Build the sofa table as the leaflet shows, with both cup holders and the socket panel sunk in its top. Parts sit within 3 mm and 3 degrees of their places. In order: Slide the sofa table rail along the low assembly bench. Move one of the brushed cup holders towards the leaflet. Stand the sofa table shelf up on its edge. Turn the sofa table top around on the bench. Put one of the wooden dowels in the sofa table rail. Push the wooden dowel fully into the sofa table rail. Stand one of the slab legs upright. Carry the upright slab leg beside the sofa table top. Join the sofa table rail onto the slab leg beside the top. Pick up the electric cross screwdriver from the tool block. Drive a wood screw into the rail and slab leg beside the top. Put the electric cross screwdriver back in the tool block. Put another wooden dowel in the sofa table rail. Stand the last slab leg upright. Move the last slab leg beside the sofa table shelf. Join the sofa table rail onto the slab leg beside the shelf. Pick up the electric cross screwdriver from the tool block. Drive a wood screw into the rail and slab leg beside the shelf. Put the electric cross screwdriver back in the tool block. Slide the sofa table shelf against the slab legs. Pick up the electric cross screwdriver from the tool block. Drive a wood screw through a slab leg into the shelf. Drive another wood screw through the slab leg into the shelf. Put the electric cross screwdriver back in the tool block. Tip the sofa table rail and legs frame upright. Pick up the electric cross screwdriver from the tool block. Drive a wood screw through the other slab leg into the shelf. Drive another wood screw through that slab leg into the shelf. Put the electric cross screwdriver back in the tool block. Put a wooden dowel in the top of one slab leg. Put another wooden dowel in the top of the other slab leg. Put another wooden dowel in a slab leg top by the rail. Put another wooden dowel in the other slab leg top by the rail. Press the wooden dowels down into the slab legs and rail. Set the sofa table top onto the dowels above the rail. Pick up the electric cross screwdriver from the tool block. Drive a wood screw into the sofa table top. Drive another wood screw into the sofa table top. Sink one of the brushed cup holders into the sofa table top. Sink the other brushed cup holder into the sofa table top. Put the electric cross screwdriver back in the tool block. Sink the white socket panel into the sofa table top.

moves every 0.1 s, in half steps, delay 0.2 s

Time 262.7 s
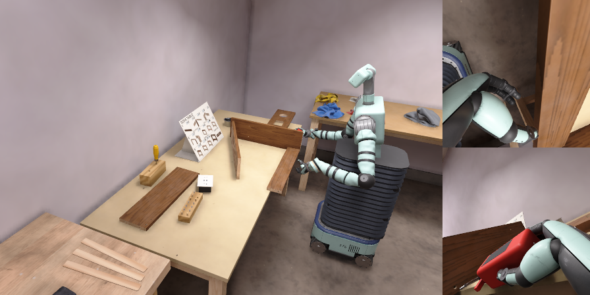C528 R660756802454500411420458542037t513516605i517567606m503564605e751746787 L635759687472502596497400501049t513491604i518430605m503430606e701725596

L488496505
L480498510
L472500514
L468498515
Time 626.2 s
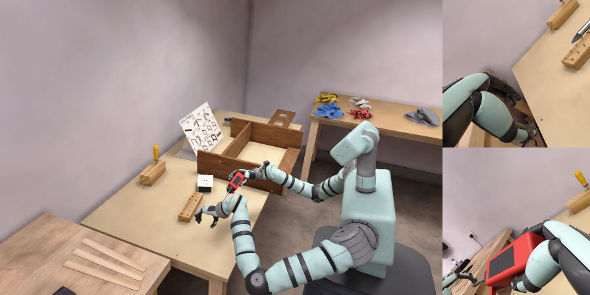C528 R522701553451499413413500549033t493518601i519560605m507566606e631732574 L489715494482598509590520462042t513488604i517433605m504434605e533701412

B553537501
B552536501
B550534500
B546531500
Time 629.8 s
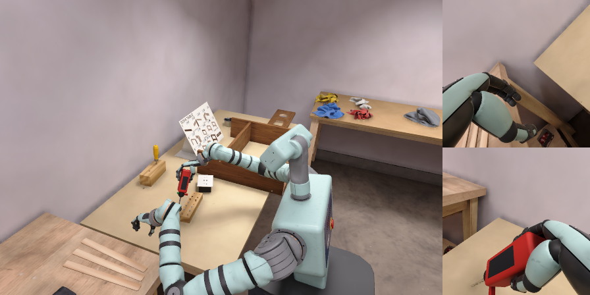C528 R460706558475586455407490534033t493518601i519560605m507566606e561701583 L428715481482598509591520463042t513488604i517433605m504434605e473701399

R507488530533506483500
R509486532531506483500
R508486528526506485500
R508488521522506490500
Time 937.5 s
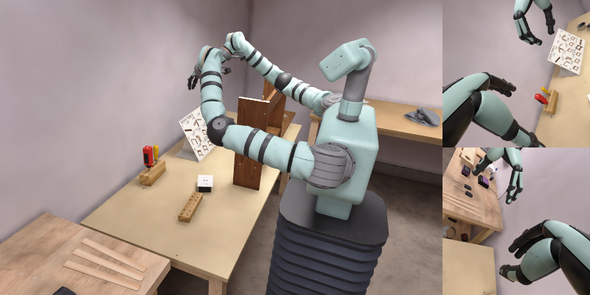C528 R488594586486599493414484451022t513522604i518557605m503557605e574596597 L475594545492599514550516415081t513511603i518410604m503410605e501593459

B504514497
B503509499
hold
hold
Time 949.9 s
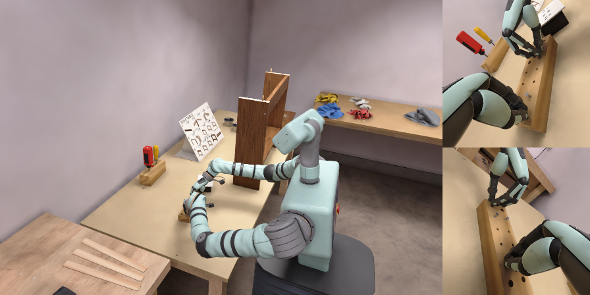C528 R474749579486599493414484452000t512534604i517539604m503546606e570709582 L465749549492599513548516414000t513466604i518458604m504452605e493701450

R506450494 L508450494t500495498m500503499e485480495
R510444495t502507498i500497499e501486511 L510444495
R511448493t502508498 L510448495
R508460494 L508462494501500498500
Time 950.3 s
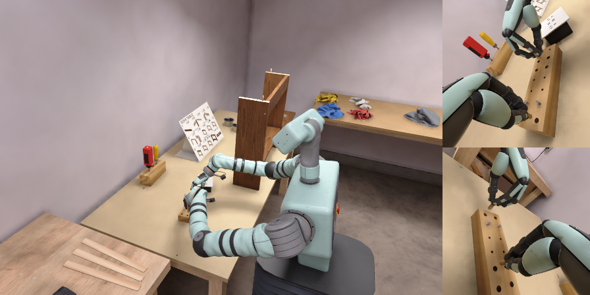C528 R475740578486599493414484451000t511534604i518539605m504546607e572706585 L467740549492599514548516414000t513465604i518458604m504452606e490698449

R504474495t502507498 L506476496
Rt502508498i499497499m500493498 L503488497
hold
hold
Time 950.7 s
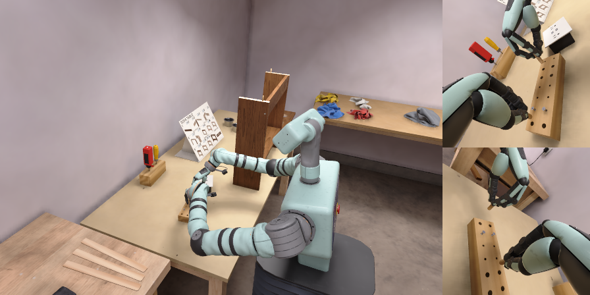C528 R476733578486599493414484452000t512534605i518539604m504546607e573704587 L468733548493599514548516414000t513465604i518458604m504452606e488695448

Rt502509497i499496498
R501498498m501493497
R499504497504500499500
R497512497513500500500
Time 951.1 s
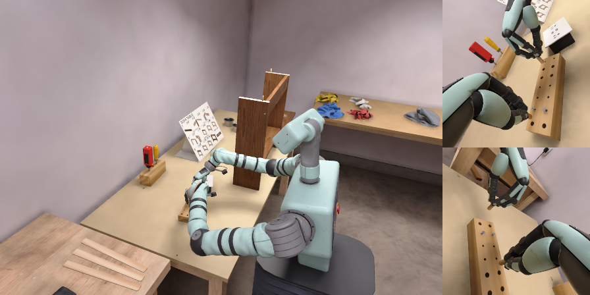C528 R476733578486599493414484451000t511534605i517539604m503545607e573703587 L468733548493599514548516414000t513465603i518458604m504452606e488695448

R494522498519500500500
R492528498520500498500
R493528496519502500500
R495526496515502501500
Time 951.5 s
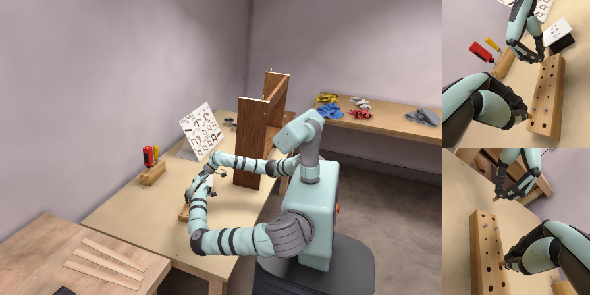C528 R475738578486599503414490450000t511534605i517539604m503546608e572704586 L468733548493599514548516414000t513465603i518458604m504452606e488695448

R499520497508500501500
R501512498
R501508498502500501500
R501504498
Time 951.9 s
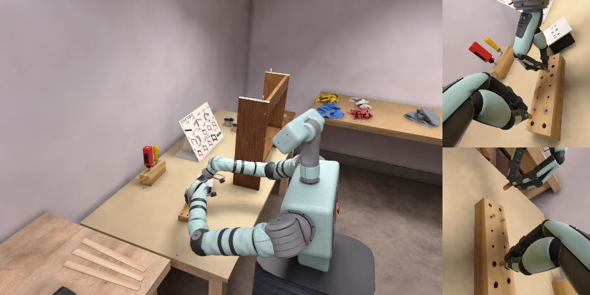C528 R474743578486598511414494450000t511534605i517539604m503546608e571706584 L468733548493599514548516414000t513465603i518457604m504452606e488695448

hold
hold
hold
hold
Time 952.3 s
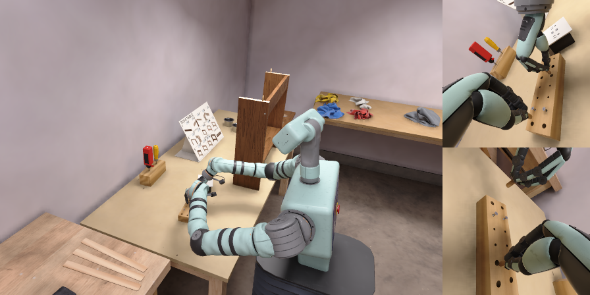C528 R474745578486598512414494450000t511534605i517539604m503546608e571707583 L468733548493599514548516414000t513465603i518457604m504452606e488695448

hold
R501498496
R502500494
R502500494
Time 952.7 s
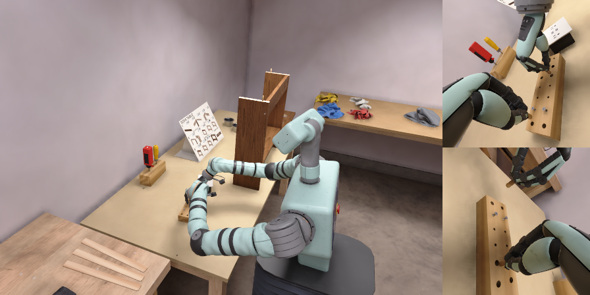C528 R474745578486598512414494450000t511534605i517539604m503546608e571707583 L468733548493599514548516414000t513465603i518457605m504452606e488695448

R501500496
R501500496
hold
hold
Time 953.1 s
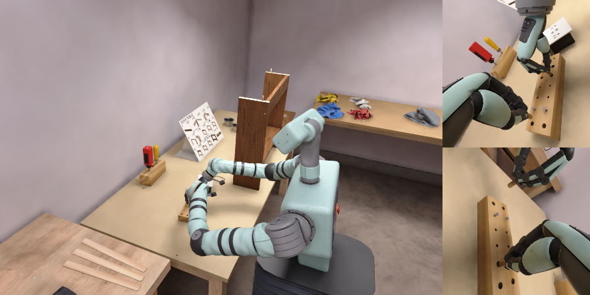C528 R474746578486598512414494450000t511534605i517539604m503546608e571707583 L468733548493599514548516414000t513465603i518457605m504452606e488695448

hold
hold
R501498498
R501500498
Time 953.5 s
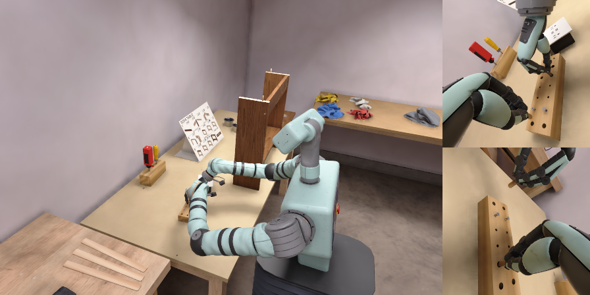C528 R474746578486598512414494450000t511534605i517539604m503546608e571707583 L468733548493599514548516414000t513465603i518457605m504452606e488695448

R501500498
R503502497
R503502497
R501502498
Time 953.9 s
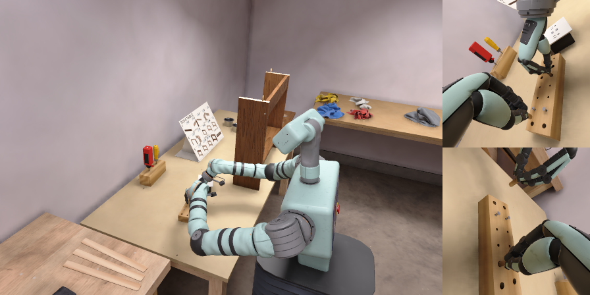C528 R473747578486598512414494450000t511534605i517539604m503546608e571708583 L468733548493599514548516414000t513465603i518458604m504452606e488695448

R501504498
R501506498
R503506499
R503504499
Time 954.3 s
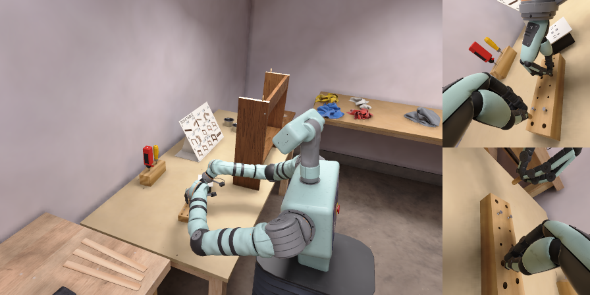C528 R474748578486598512414494450000t511534605i517539604m503546608e571708582 L468733548493599514548516414000t513465603i518458604m504452606e488695448

hold
R501498496
hold
hold
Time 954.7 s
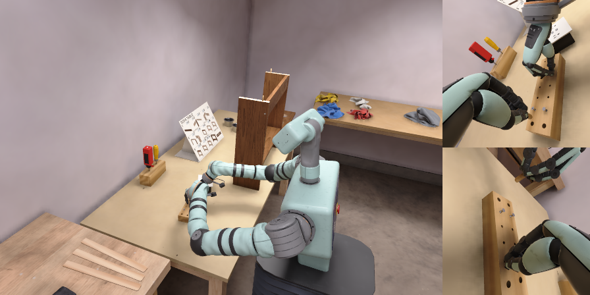C528 R474750578486598512414494450000t511534605i517539604m503546608e571709582 L468733548493599514548516414000t513465603i518458604m504452606e488695448

hold
Rt503507498i500498500m500494497
Rt502499499i501506501m500501497 Lt501495499i499502499
Rt502490500i501518503m500511500
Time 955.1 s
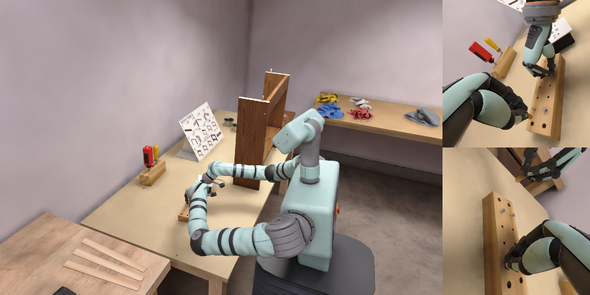C528 R474750578486598512414494450000t511534605i517539604m503546608e571709582 L468733548493599514548516414000t513465603i518458604m504452606e488695448

Rt501488500i501518502m500513500
Rt501490500i501520500m501510498 Lt500495498
Ri500512499m500504498
Ri499504499m500500499
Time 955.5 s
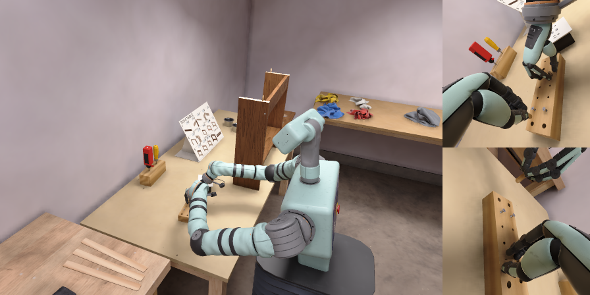C528 R474750578486598512414494450017t512525605i518552607m503556607e571709582 L468733548493599514548516414000t513465604i517457605m504451606e488695448

Ri499499499
Rt500499500
Lm500503499
hold
hold
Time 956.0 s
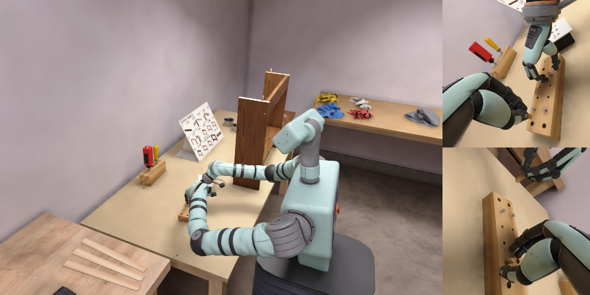C528 R474750578486598512414494450024t513521604i518558605m503558605e571709582 L468733548493599514548516414000t513465604i517457604m504451606e488695448

R502496501496500499500
R501498503489500501500
R501498503481500500500
R501498503477500501500
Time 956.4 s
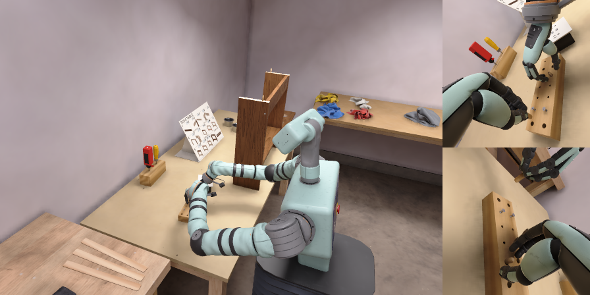C528 R474750578486599509414493450024t513521604i518558605m503558605e571709582 L468733548493599514548516414000t513465604i517457604m503451606e488695448

R501498503480500502500
R501500503487500500500
R502498501494500500500
hold
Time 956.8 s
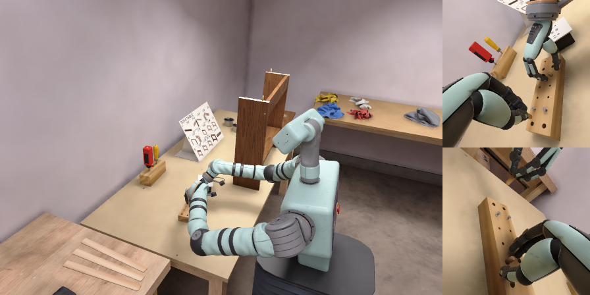C528 R474750579486599494414485452024t513521604i518558605m503558605e571709581 L468733548493599514548516414000t513465604i517457604m503451606e488695448

L501496498
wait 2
R503500499
R502500501
hold
Rt499498501
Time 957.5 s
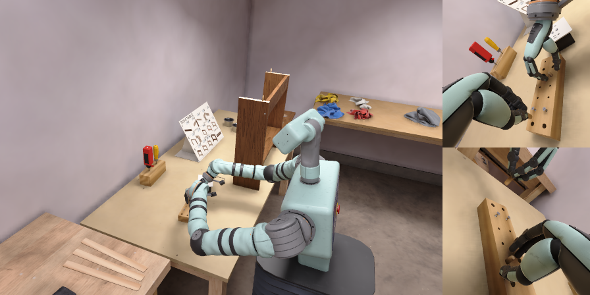C528 R474750579486599492414484452023t513522604i518558605m503558605e570709581 L468733548493599514548516414000t513465604i517457604m503451606e488695448

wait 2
Rt499501500i500498500m500497500
Rt499505500i500496500m500495500
Rm500495500
R501502498t499505500i500496500m500495500
Rt499506500i500496500m500495500
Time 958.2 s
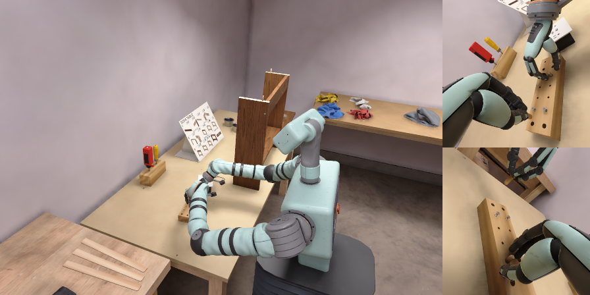C528 R474750579486599492414484452021t513523605i518557605m503556605e570709581 L468733548493599514548516414000t513465604i517457604m503451606e488695448

Rt499506500i500496500m500495500
Rt500507499i500496500m500495500
Rt500508499i500496500m500495500
Rt500508499i500495500m500494500
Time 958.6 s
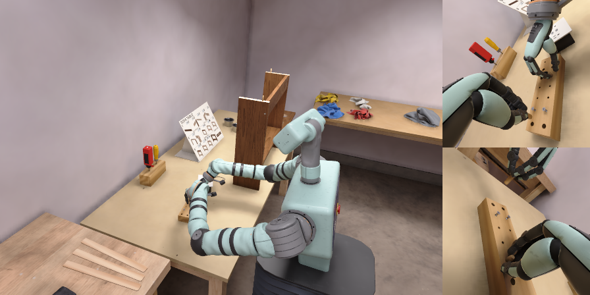C528 R474750579486599493414484452011t513527605i518551605m503549605e570709581 L468733548493599514548516414000t513465604i517457604m503451606e488695448

R501500496500500500500i500495500
Rt500502499i500499499m500499499
Rt500506497i500497498m500499498
R501500498t501510496i500495497m501498498
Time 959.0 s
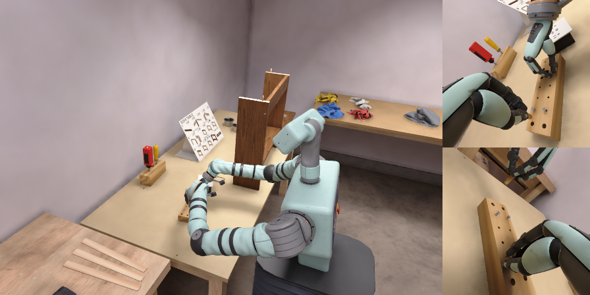C528 R474750579486599492414484452000t513533605i518548606m503544606e570709581 L468733548493599514548516414000t513465604i517457604m503451606e488695448

Rt501509497
Ri499494498
Rt501506498m500497499
R501494496t500507498
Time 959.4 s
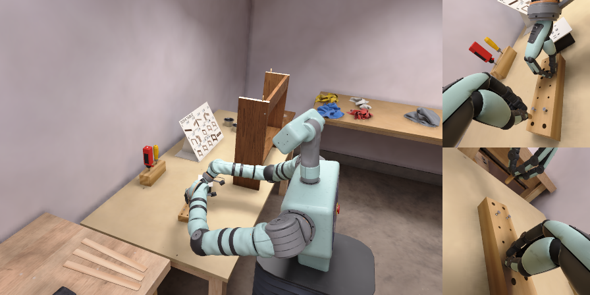C528 R474751579486599492414484452000t513535604i518547605m504544605e570709581 L468733548493599514548516414000t513465604i517457604m503451606e488695448

R501490496
R503484499
R503478499
R503468497t500506497i500495498m500498499
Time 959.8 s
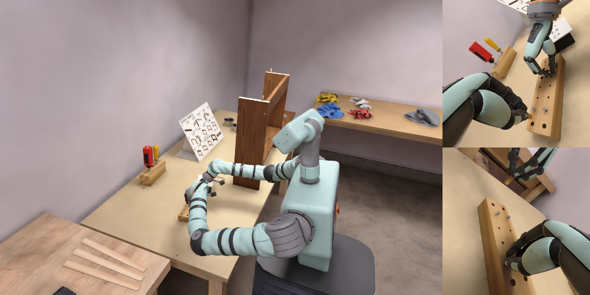C528 R474750579486599492414484452000t513535604i518547605m503543605e570709581 L468733548493599514548516414000t513465604i517457604m503451606e488695448

R506458496t500505498i500496499m500499499
R508448494
R511442493
R509450492
